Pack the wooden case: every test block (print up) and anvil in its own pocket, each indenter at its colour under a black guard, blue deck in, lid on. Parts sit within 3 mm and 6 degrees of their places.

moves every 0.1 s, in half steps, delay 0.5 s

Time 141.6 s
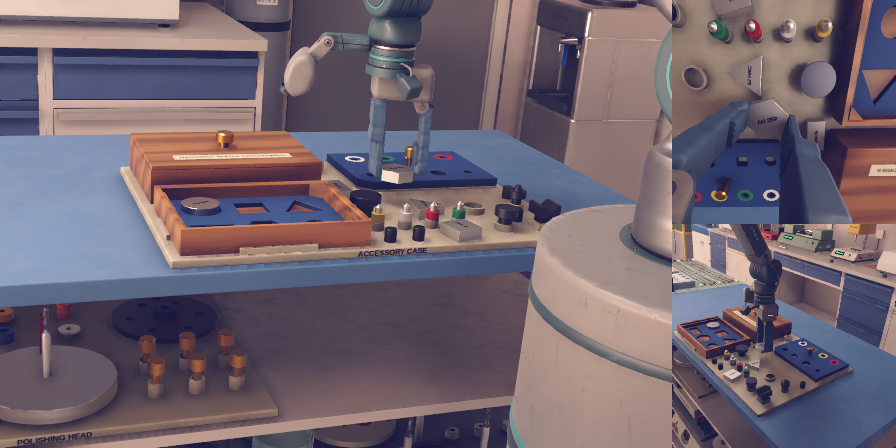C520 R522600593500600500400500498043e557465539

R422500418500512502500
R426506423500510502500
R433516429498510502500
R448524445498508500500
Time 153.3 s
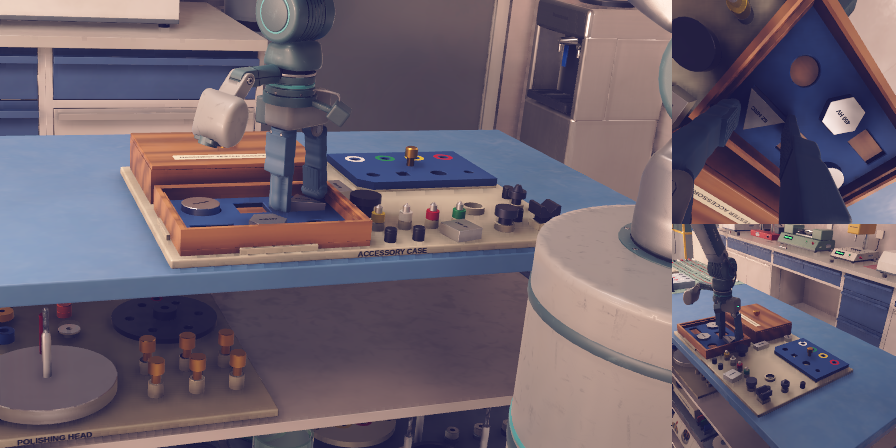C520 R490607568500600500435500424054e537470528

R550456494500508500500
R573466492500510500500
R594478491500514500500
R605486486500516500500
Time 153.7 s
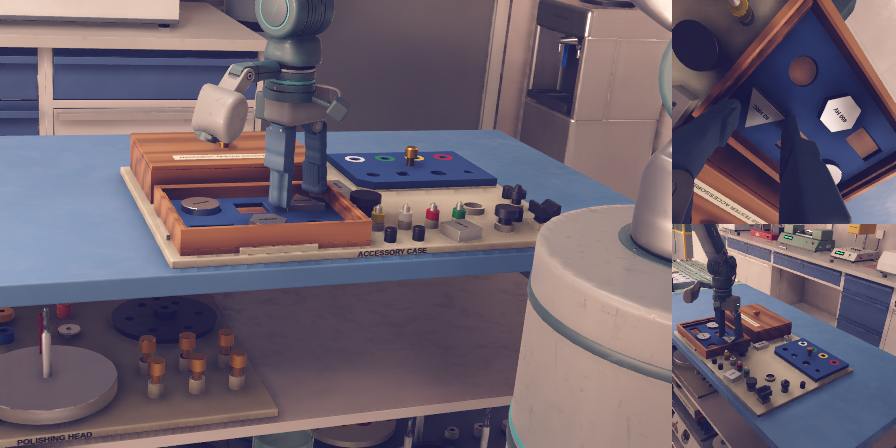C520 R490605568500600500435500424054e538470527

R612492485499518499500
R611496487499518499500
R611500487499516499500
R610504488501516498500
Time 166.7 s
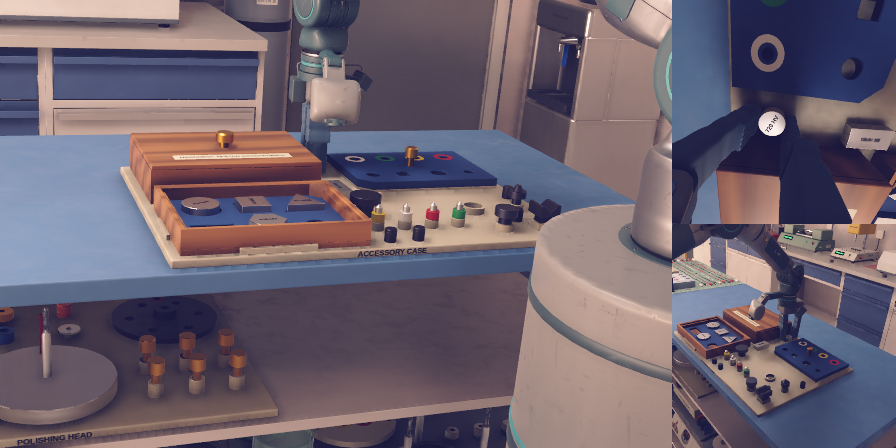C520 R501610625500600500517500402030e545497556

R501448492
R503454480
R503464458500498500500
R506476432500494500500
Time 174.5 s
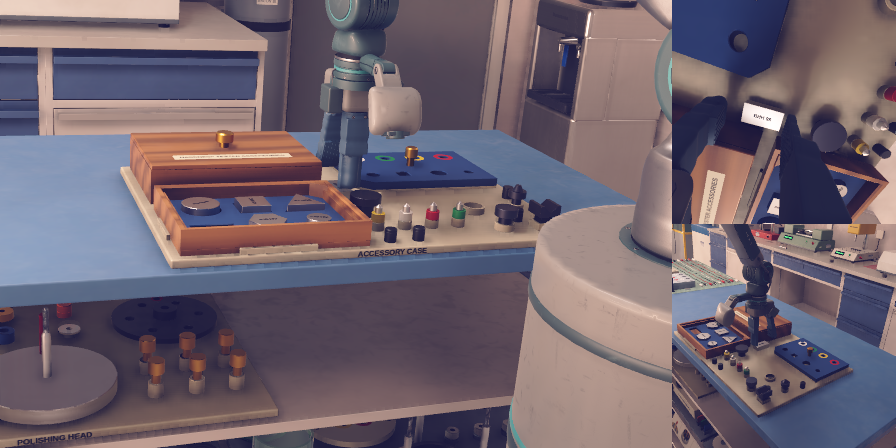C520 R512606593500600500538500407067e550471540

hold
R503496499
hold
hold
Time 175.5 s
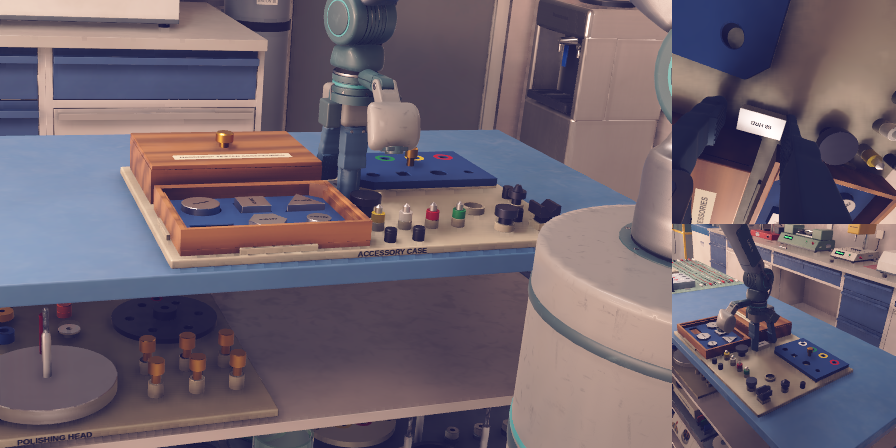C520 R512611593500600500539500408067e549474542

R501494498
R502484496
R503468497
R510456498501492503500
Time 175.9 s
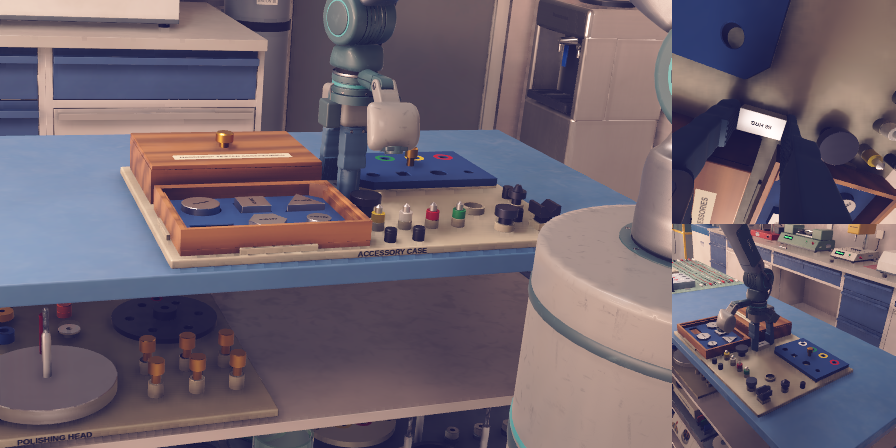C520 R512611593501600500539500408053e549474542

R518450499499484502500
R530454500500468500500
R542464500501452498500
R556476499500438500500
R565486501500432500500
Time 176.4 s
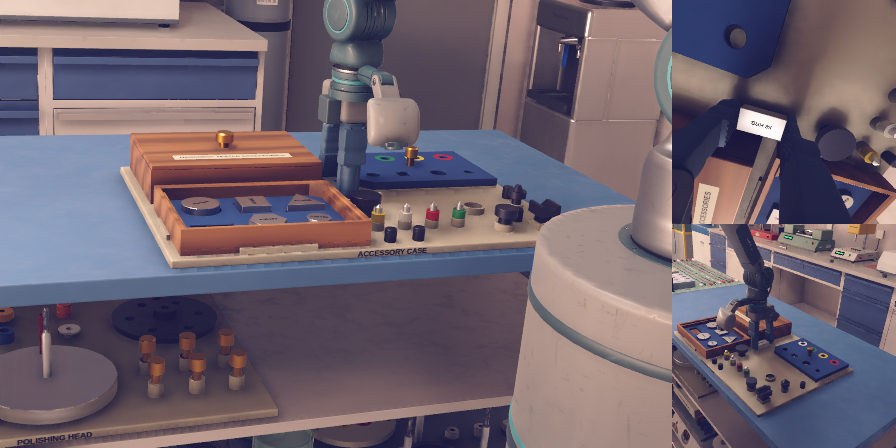C520 R512609593501600500539500408053e549473541

R568498502500428500500
R567508500502428499500
R560518500502432499500
R551526499502442499500
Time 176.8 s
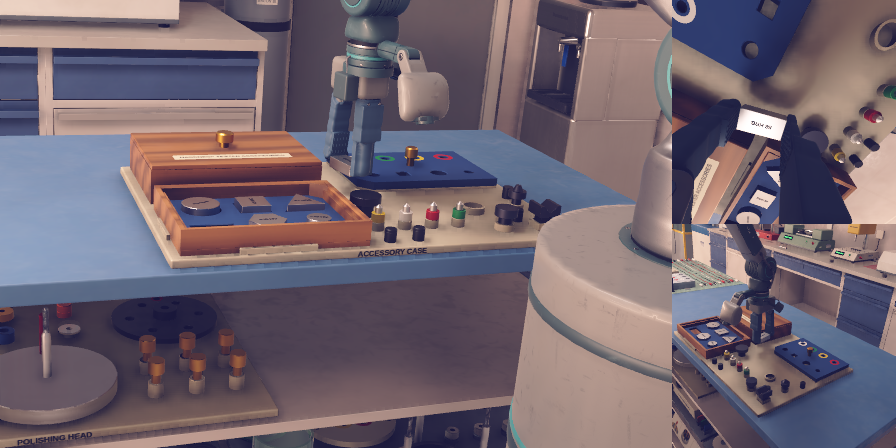C520 R516601593500600500553500415053e554467539

R538530499502458499500
R525528500502474500500
R514522497502488500500
R506516497
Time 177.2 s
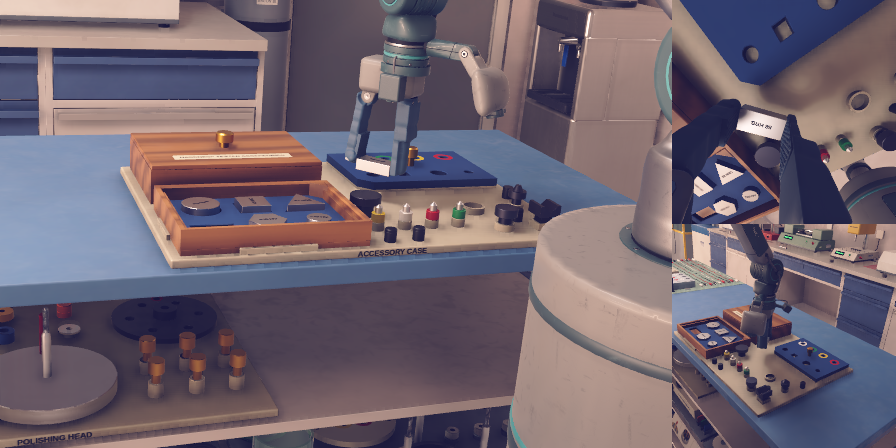C520 R530600594500600499589500455053e561464539

R502506498
hold
hold
hold
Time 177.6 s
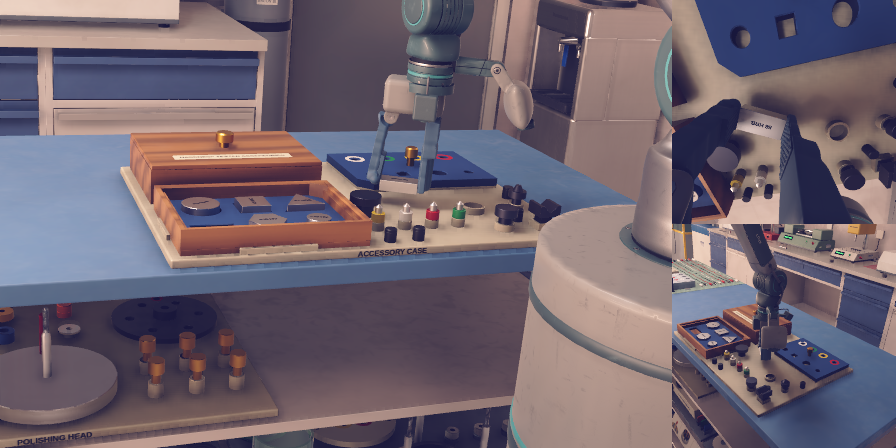C520 R538606594500600500599500486053e564466543

hold
hold
hold
R501500496
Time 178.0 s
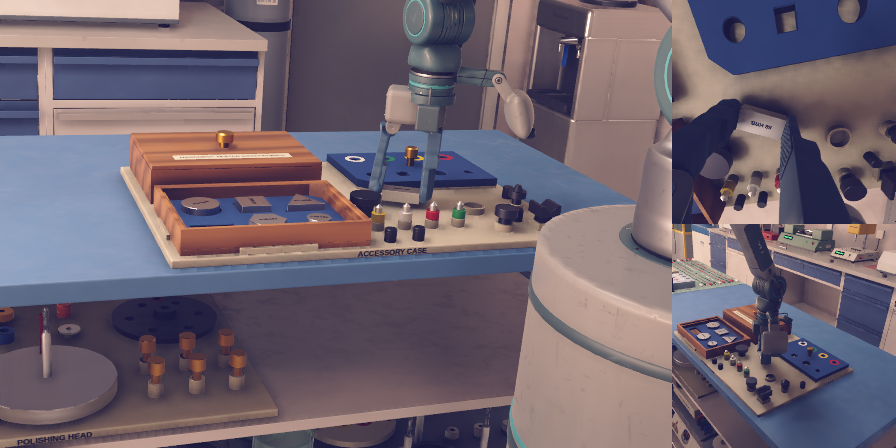C520 R539609594500600500599500487053e563467544

R501504496
R501506496
R502506498
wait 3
R502498498500500500510
hold
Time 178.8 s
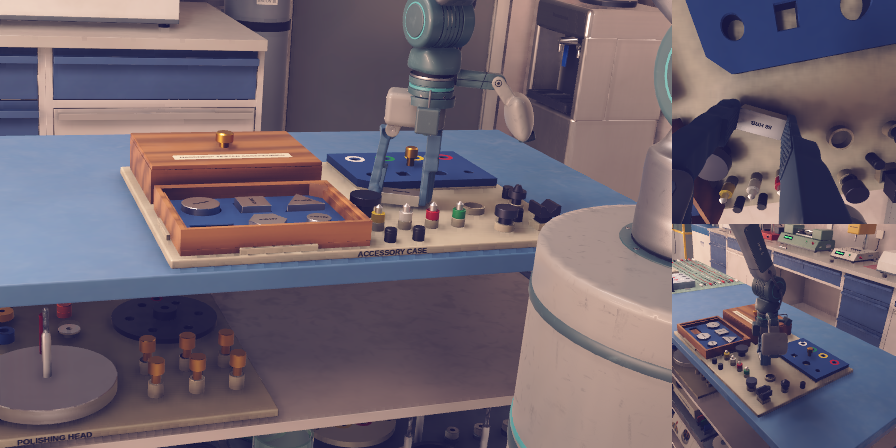C520 R539610594500600501599500487053e563468544

hold
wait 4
R502498498
R504494498
R506488497
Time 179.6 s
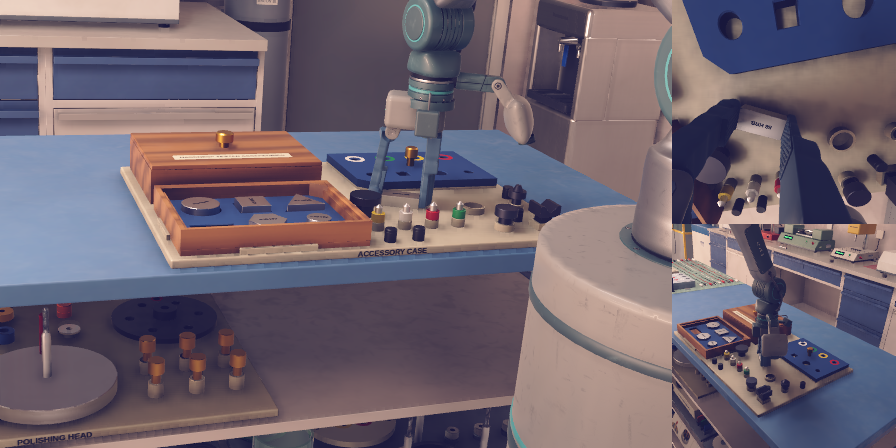C520 R539611594500600500599500487053e563468545

R508476497500504500500
R504462498500510500500
R497456496500524502500
R493460495500540502500
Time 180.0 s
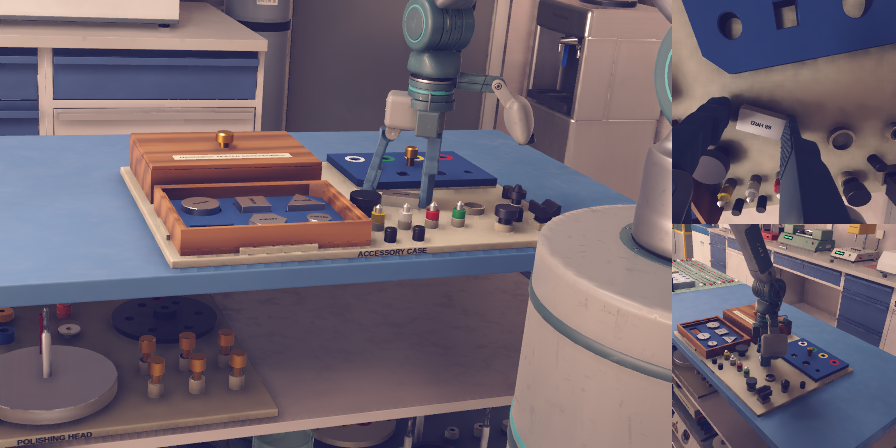C520 R539611594500600500599500487063e563468545

R491472494498556500500
R489482493498566501500
R488490492500572500500
R489494493500574500500
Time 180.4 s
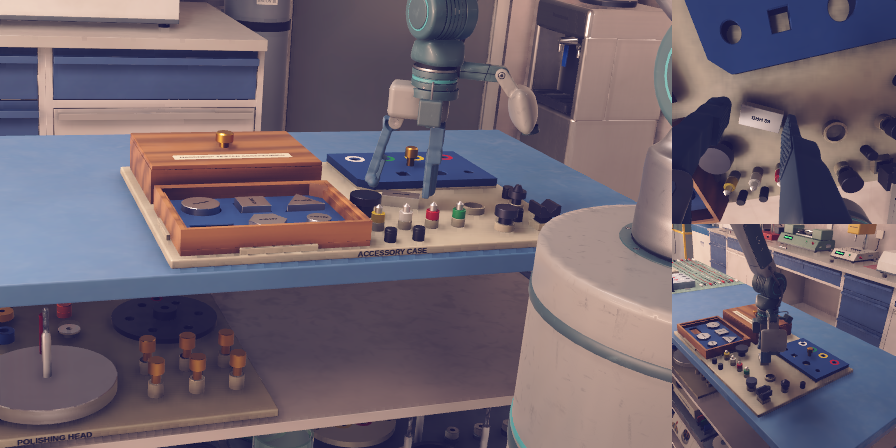C520 R539606594500600501598500482063e564466543

R487496492500574500500
R487498493499574501500
R486498492500574500500
R488498493500574500500
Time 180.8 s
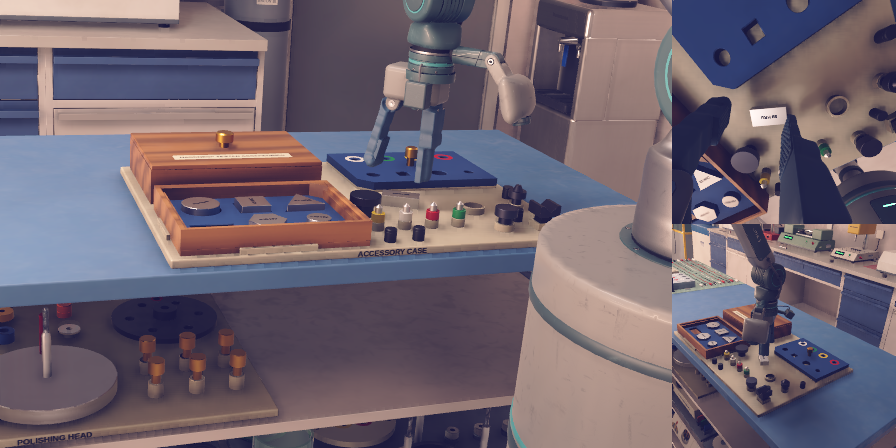C520 R537601593500600500584500445063e564462539

R488498493500570500500
R489502493499562502500
R493508495500550502500
R496514496500534502500
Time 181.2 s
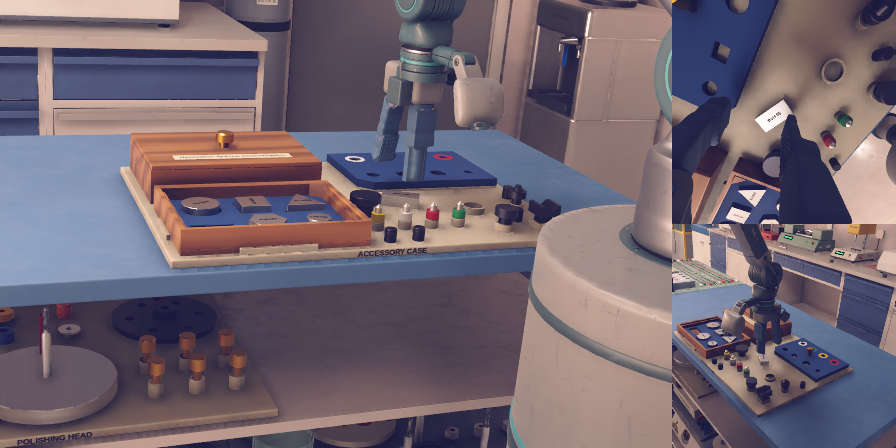C520 R534601591500600500545500411063e563462539

R498516496500518500500
R500516496
R502510498
R502504498
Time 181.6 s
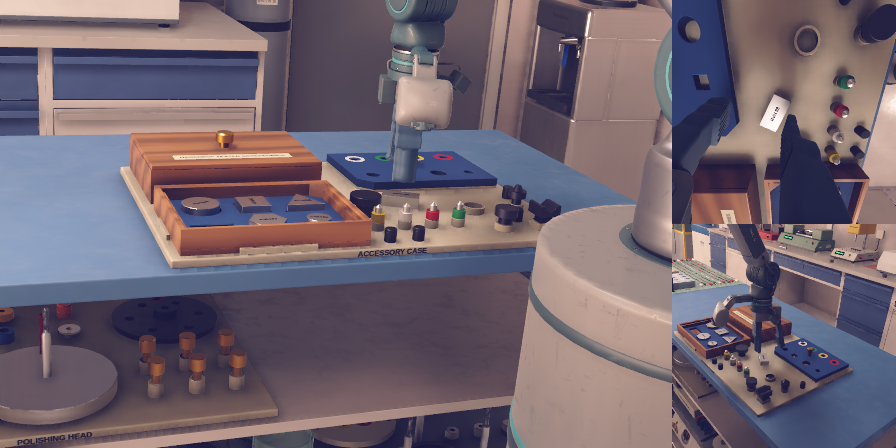C520 R532602590500600500499500400063e561463538

hold
hold
hold
hold
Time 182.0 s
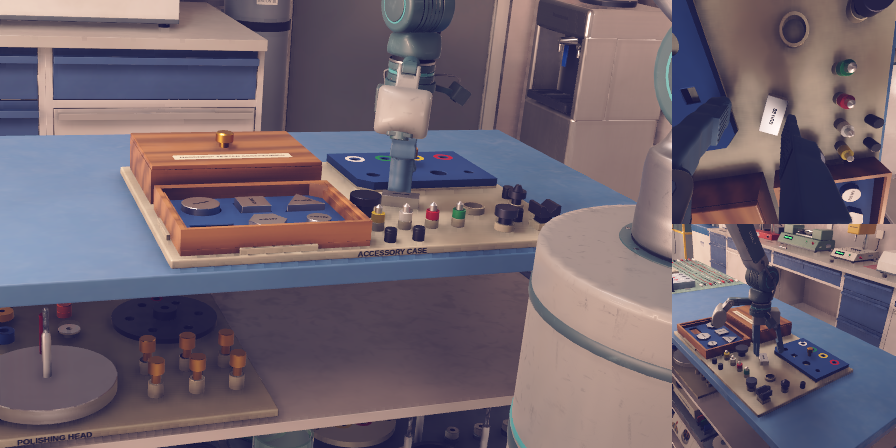C520 R531605590500600500487500401063e560465540

hold
hold
R502498498500500500478
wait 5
R502498498
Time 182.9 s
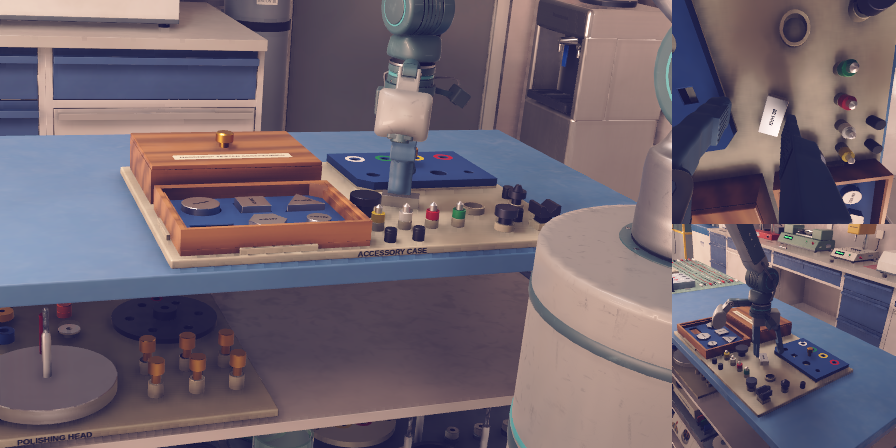C520 R531606590500600500488500401063e560465540

R504502498500502502500
R503510496
R504524498
R502526500
R500516502
R502502502
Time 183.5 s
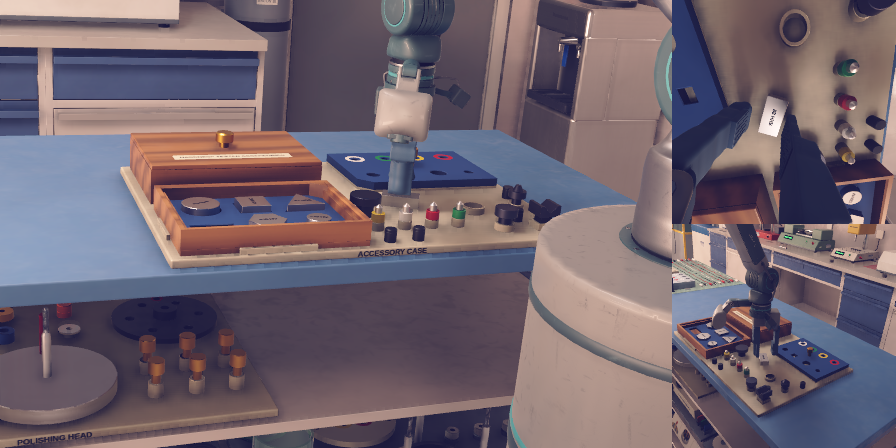C520 R531606590500600500488500401041e560465540

hold
R502496500
hold
hold
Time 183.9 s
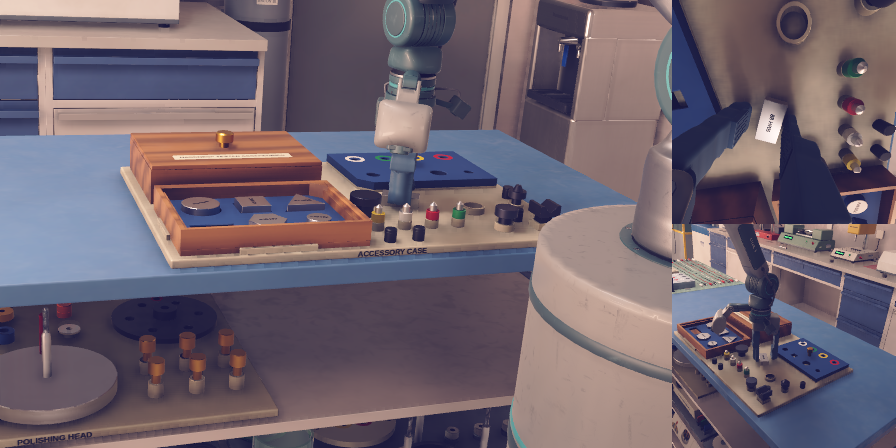C520 R531610590500600499487499401041e559468542

R502498498500500500476
hold
hold
hold
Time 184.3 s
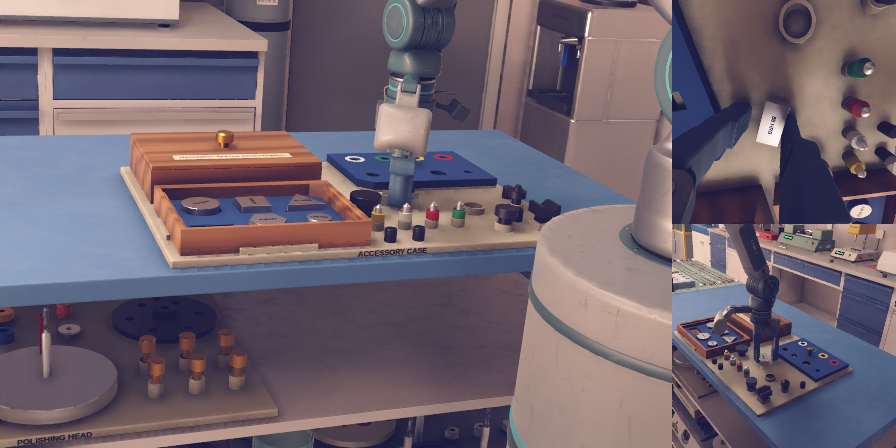C520 R531611591500600500487500401041e559468543

hold
hold
R502494498
R502484498
R500468498
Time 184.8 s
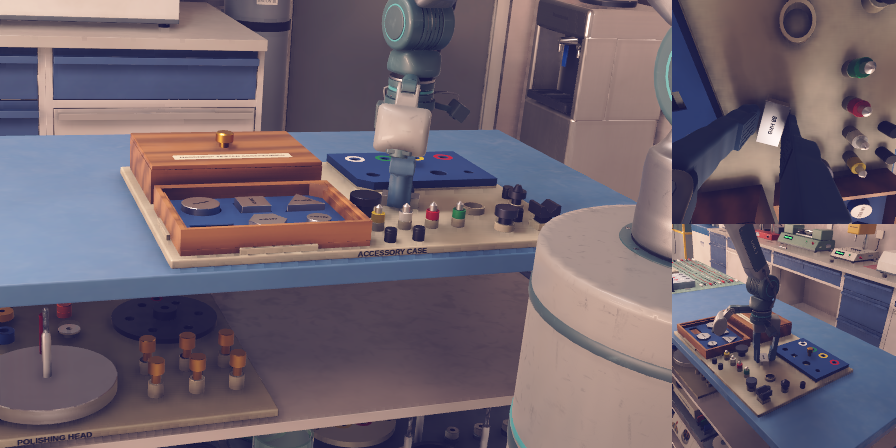C520 R531611591500600500487500401028e559468543

R493456491502498500500
R483448482502494500500
R463452466500490500500
R446458454500488500500
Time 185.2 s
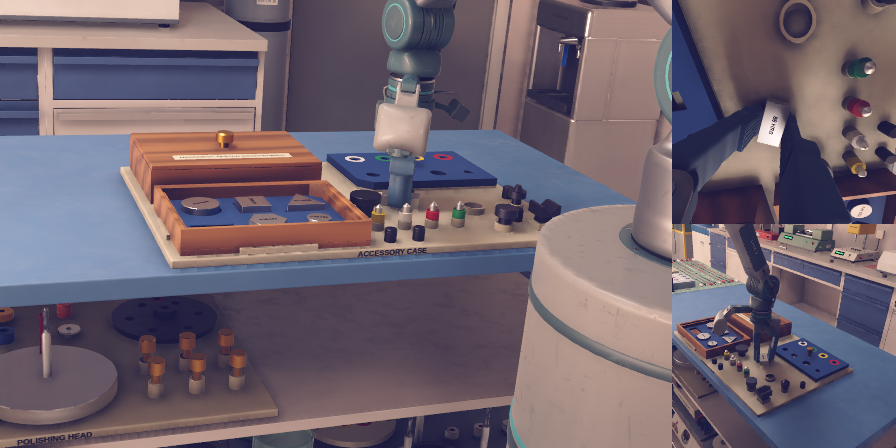C520 R531611591500600499487499401027e559468543

R430470440500484500500
R421476434500482500500
R419486430498482500500
R417492429498482500500
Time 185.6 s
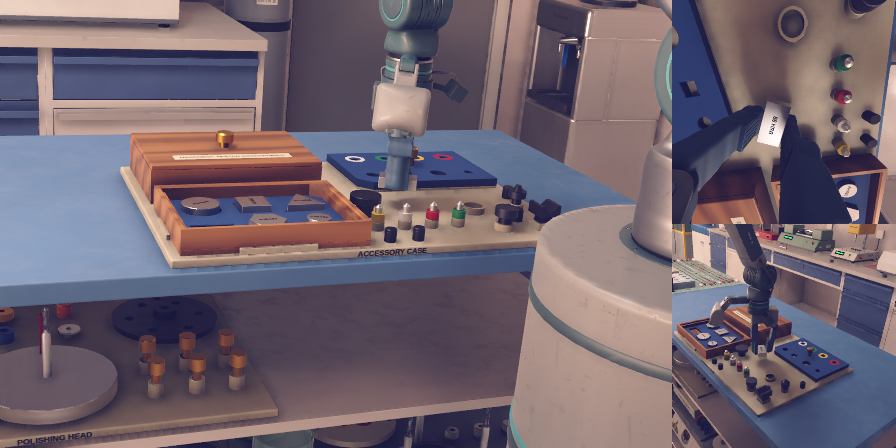C520 R529602589500600500489500401027e560464538

R417496428500480502500
R416496428500480502500
R418496429500480502500
R418496429500480502500
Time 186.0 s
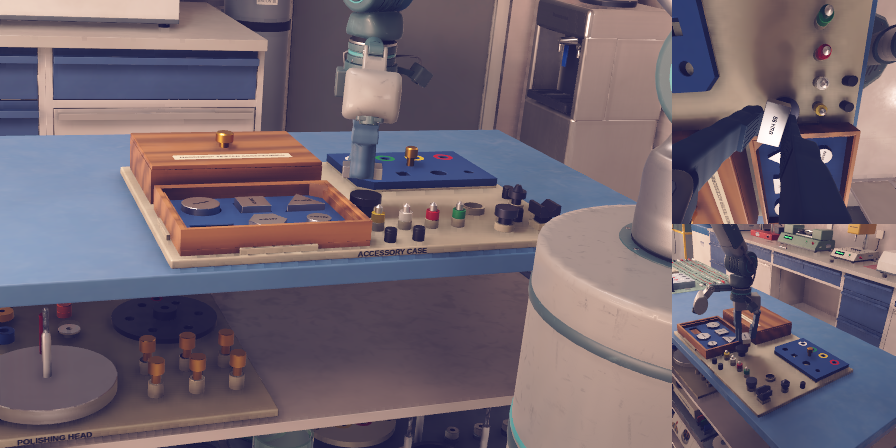C520 R514597577501600500500500400027e554460530

R418498430500480502500
R418502431500482502500
R425512435500484502500
R436522444500486500500
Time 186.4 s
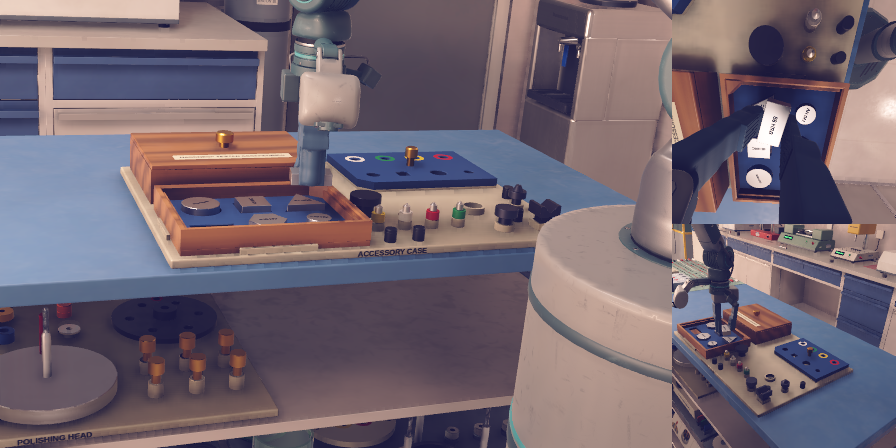C520 R497597563501600500514500401027e545461522

R455528460499488502500
R472528474499492502500
R489522488
R498516495
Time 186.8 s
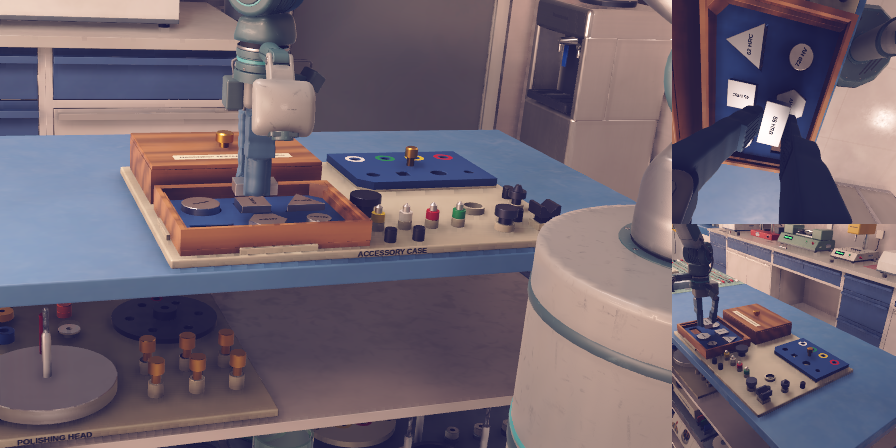C520 R480598549500600501527500404027e537463515

R501506498
hold
hold
hold
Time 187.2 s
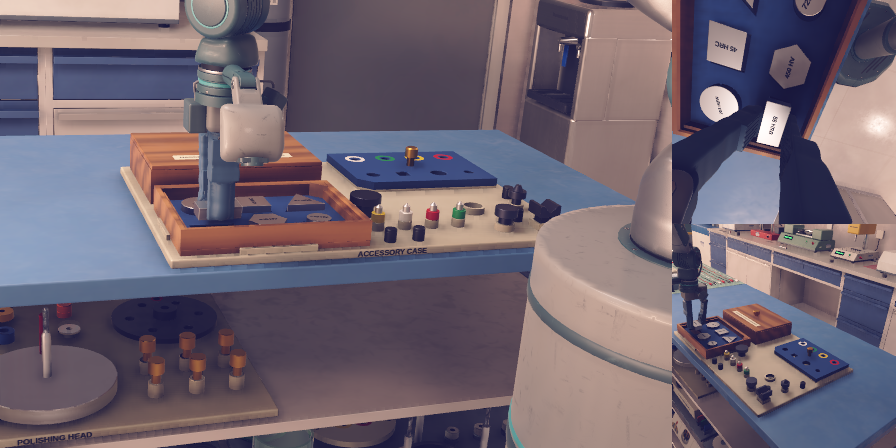C520 R471604542500600500534500406027e529468512

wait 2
R501498498500502500500
R501500498
R501506498501502498500
R503510499
hold
R503496499
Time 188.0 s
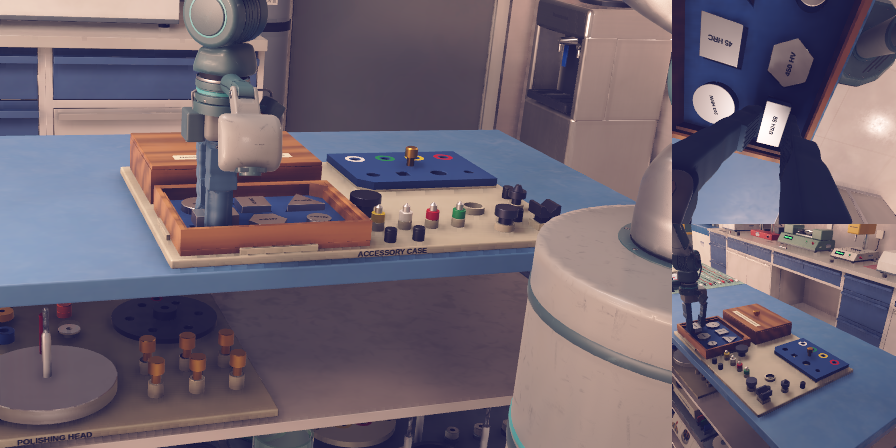C520 R471606542500600500534500406027e528470512

hold
hold
hold
R501498496500500500510
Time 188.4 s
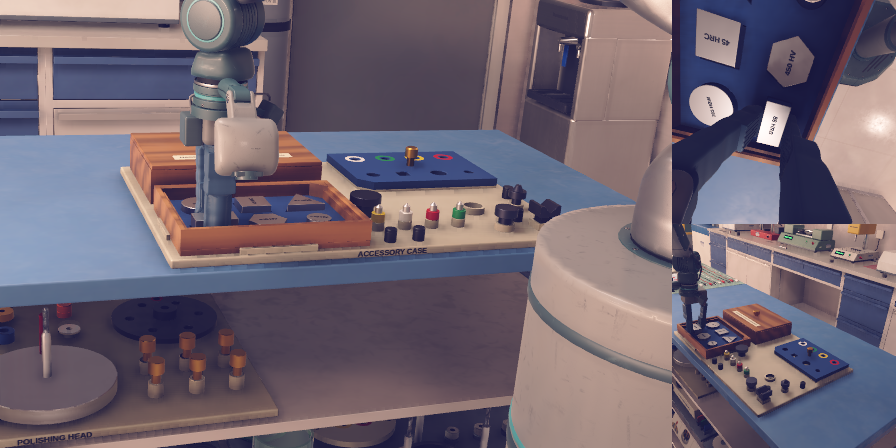C520 R471607542501600500532500405027e527471513

hold
hold
R503496499
R503492497
R504486493
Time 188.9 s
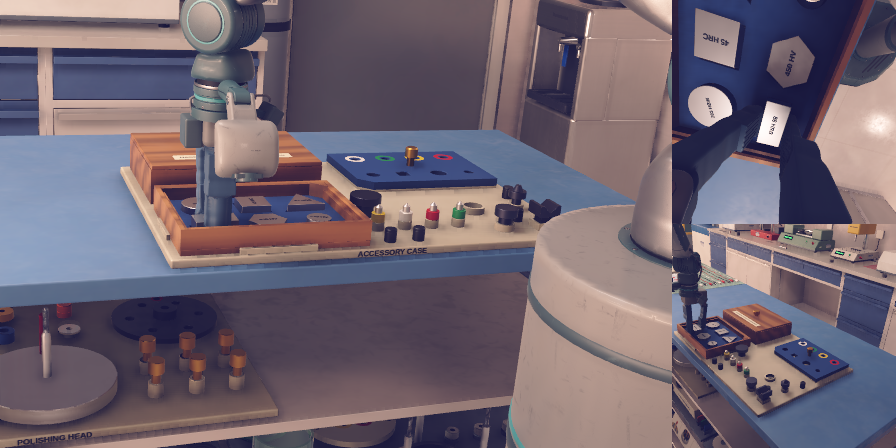C520 R471608542501600500532500405027e527471513

R508472496500498500500
R512458508500494500500
R524450529499488502500
R540452548499482502500
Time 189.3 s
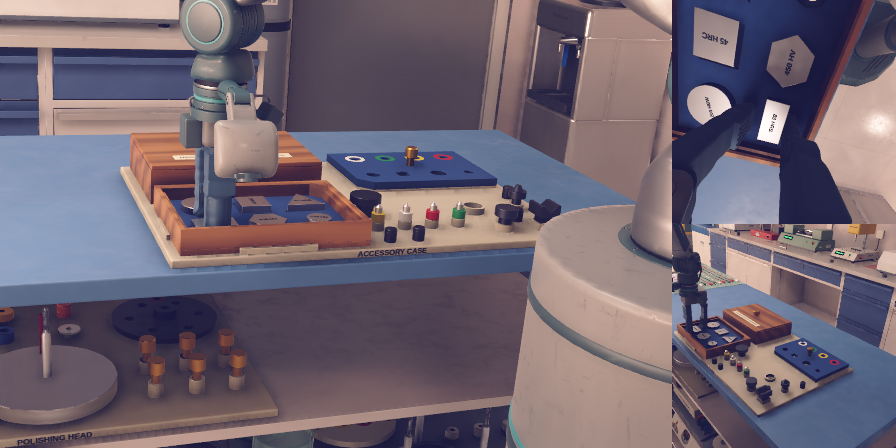C520 R471608542501600500532500405037e526471513

R555460567500474500500
R564466580501470498500
R569472587501466498500
R571478589501466498500
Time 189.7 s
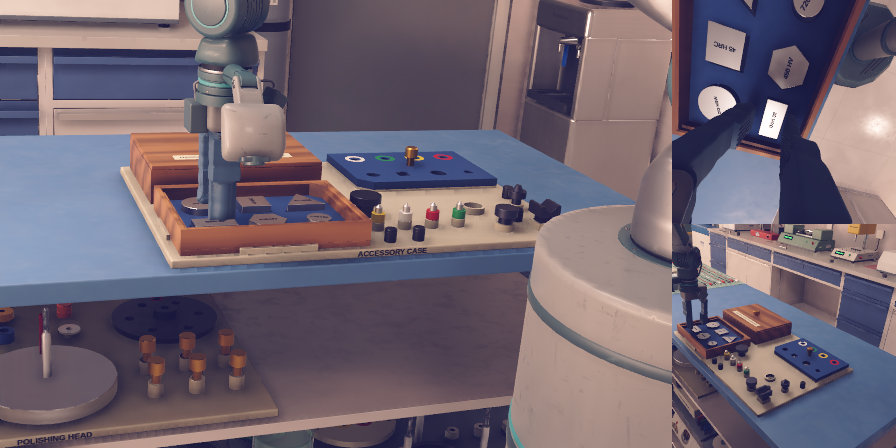C520 R473602543501600500535500406037e529468512

R571484589502466501500
R570490590502466501500
R570494590503466500500
R572498590501464499500
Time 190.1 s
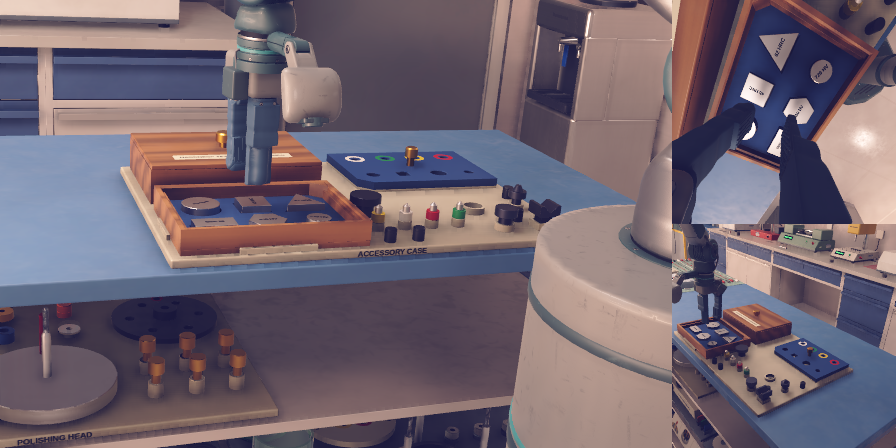C520 R483594557500600500552500414037e538463517

R572498589501464499500
R572498588502466499500
R571498589502466499500
R570496588502466499500
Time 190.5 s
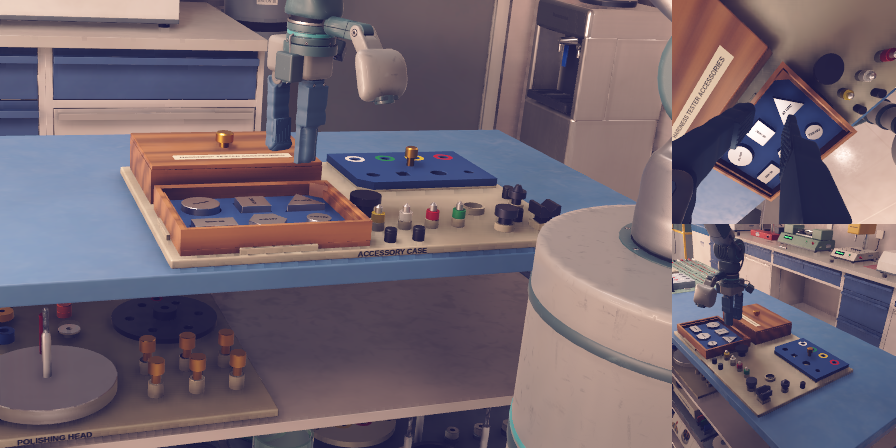C520 R498592575499600499571500430037e546462525

R571498589502466499500
R572498588504466498500
R572498590504466499500
R569496589502466499500
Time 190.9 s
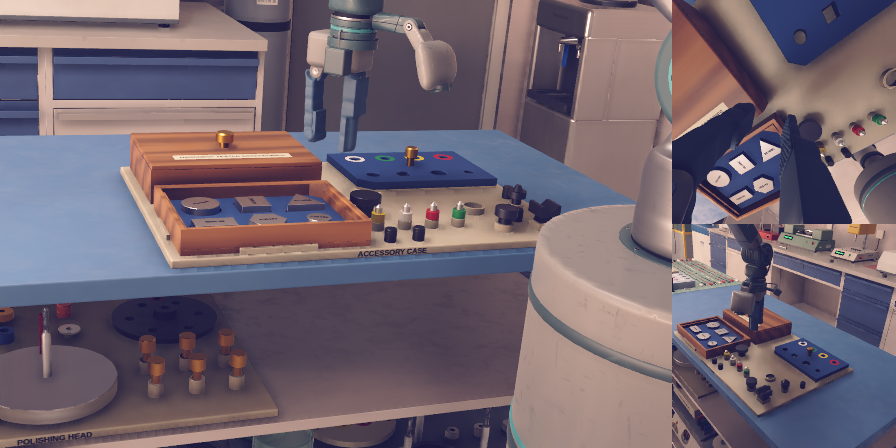C520 R512592594500600499586500449037e553464534

R565500584502468501500
R560506576502470500500
R548514558502476500500
R533520539502484500500
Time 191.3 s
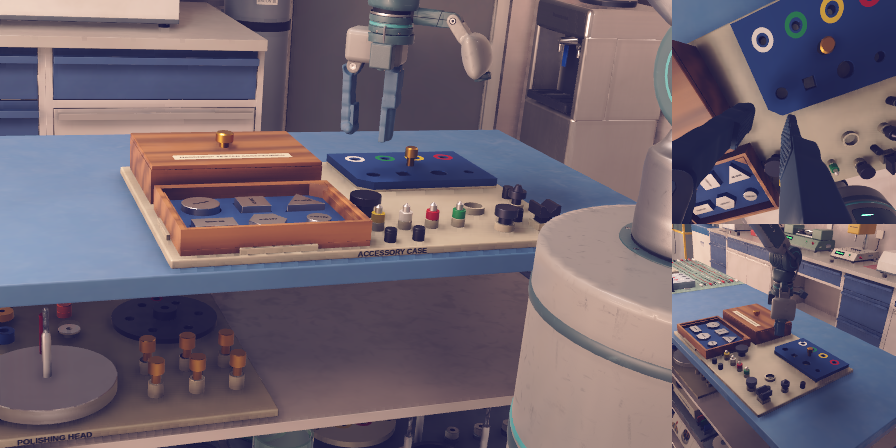C520 R526592612500600500596500472037e560469544

R519522519
R508520506502498500500
R502512500
hold
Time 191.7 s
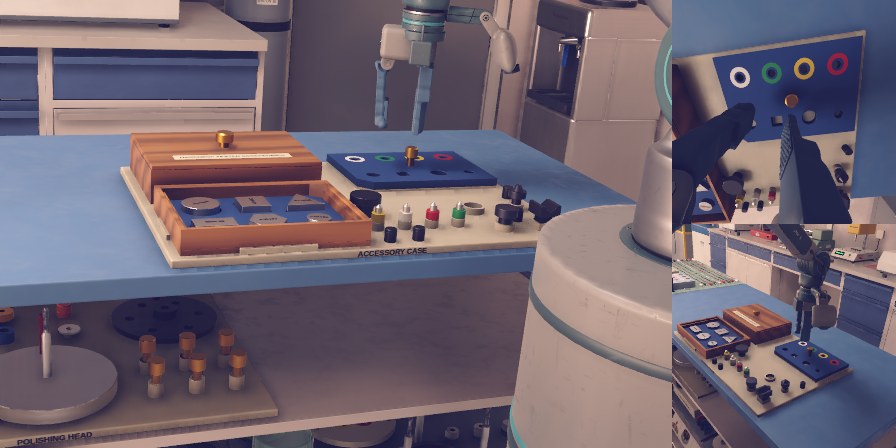C520 R538593629500600500600500494037e566476553

hold
hold
hold
hold
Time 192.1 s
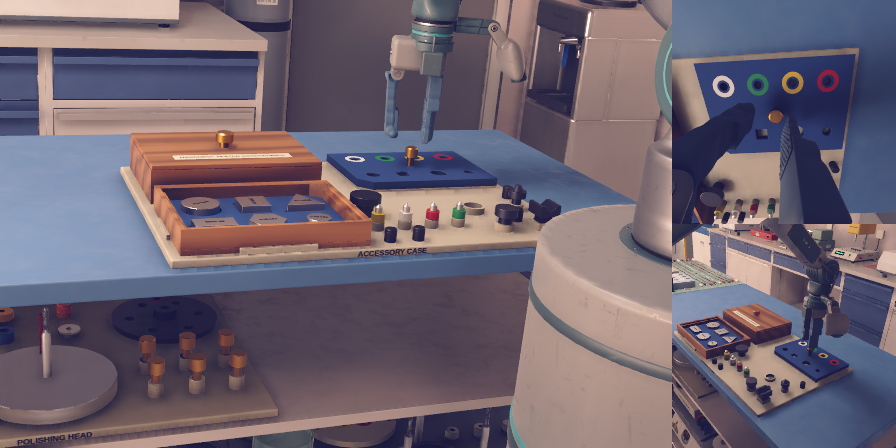C520 R542598633500600500600500499037e568480557

hold
R504500496
R504506496
R504514496
R502522498
R502526498
R502524498
R500516498
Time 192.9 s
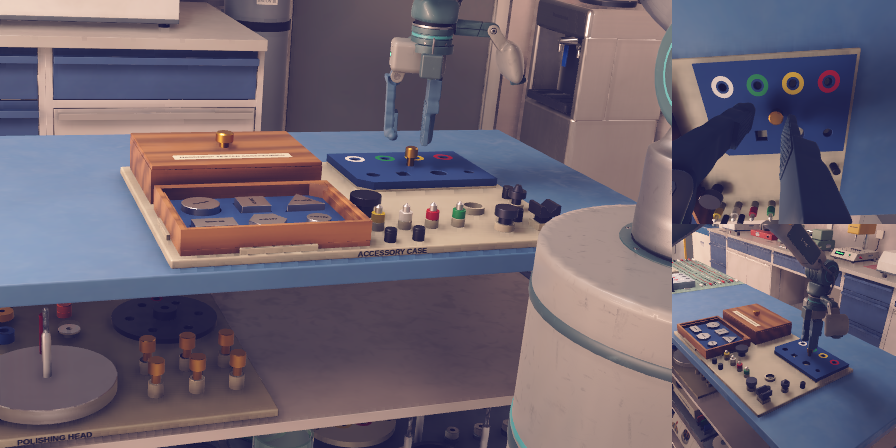C520 R542598633500600500600500499037e568481558

R498506498
R498500498
hold
hold
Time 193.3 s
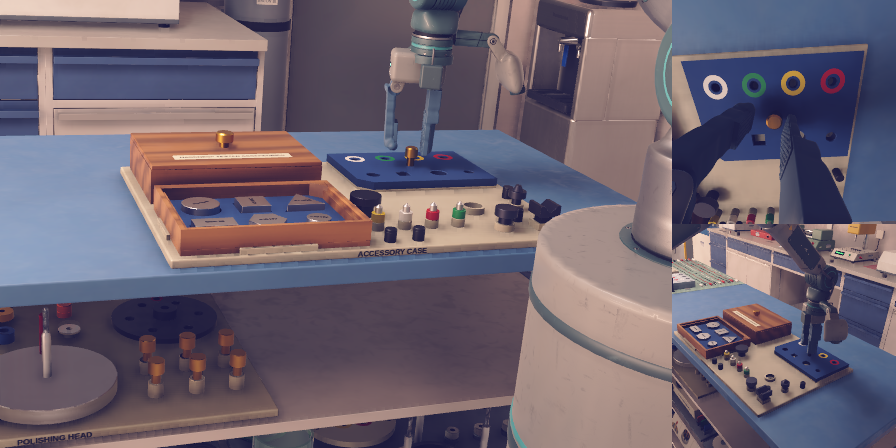C520 R542603633500600500600500499037e568483559

hold
R500496498500500500475
hold
hold
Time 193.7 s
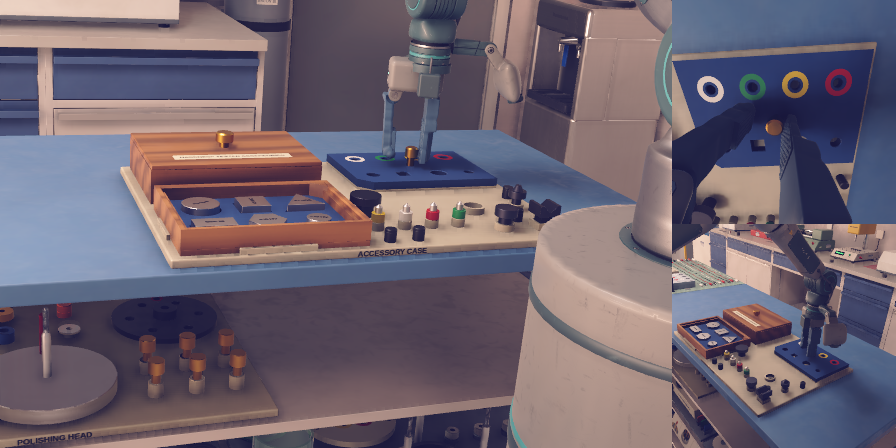C520 R541605633500600500600500499037e567485560

hold
hold
hold
R502490498
R502476498500500500490
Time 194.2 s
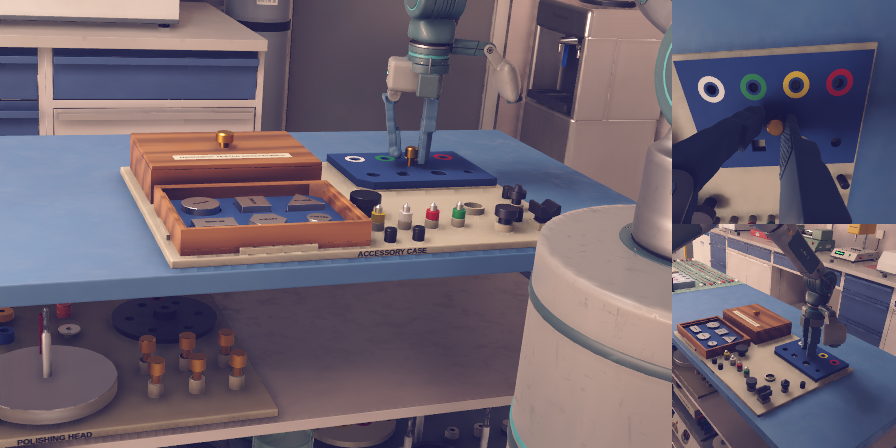C520 R541605633500600500600500499019e567485560

R500458496502504500500
R496446490502512500500
R486442476500524500500
R474442465500540500500
R464448453500554502500
R457456443500566502500
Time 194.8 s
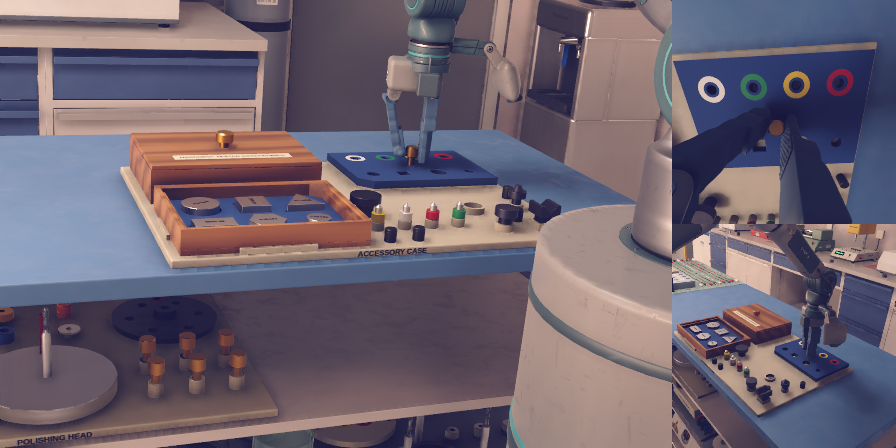C520 R541604633500600500600500499019e567484559

R453462439498570501500
R452468438498572501500
R452472438498572501500
R454476437498574501500
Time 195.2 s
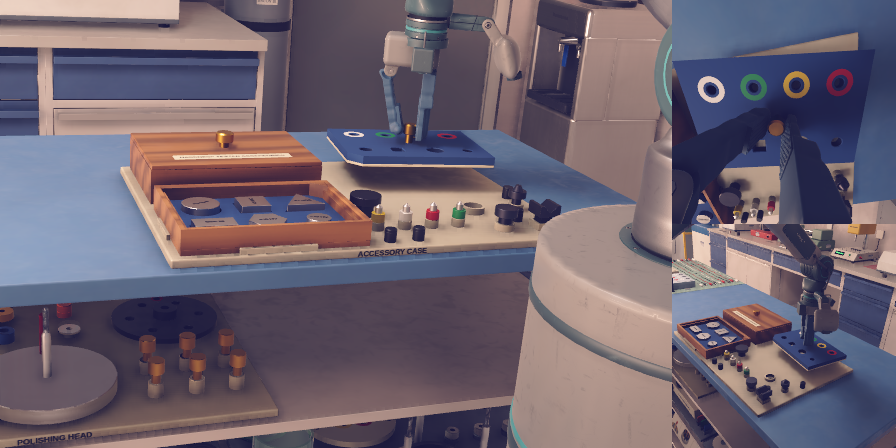C520 R538594629501600501598499483019e566477554

R452480438499574501500
R452486438499574502500
R452492438499572502500
R454492438499572502500
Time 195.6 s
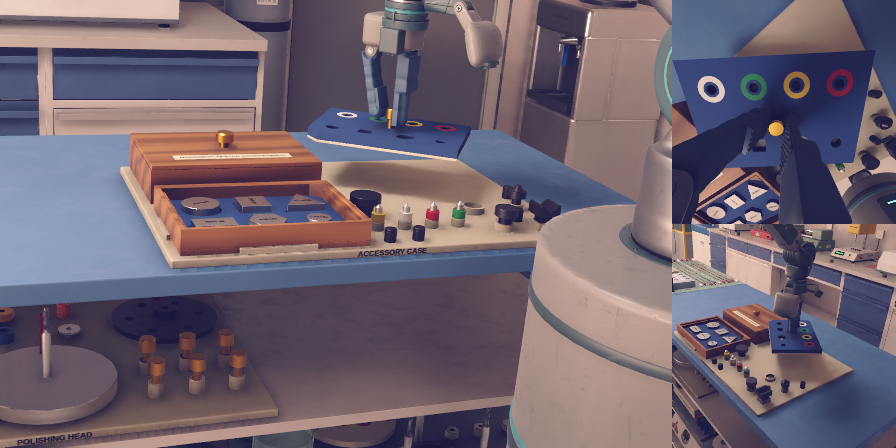C520 R529587618501600501579500439019e563469546

R455494436499574502500
R454494438500574502500
R452496436500574502500
R451494438500572502500
